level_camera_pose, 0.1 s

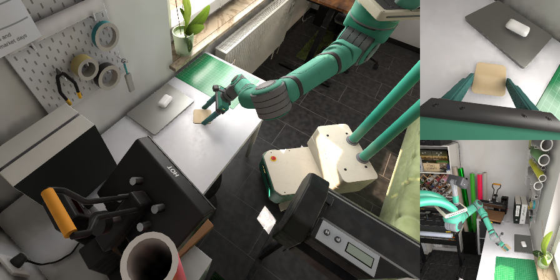R 22 988 833, -57 82 0, 0 0 100, 95. Camera 985, 4 83 56, 100 -5 0
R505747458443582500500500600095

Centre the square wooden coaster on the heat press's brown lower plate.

R505748458443582500500500600085
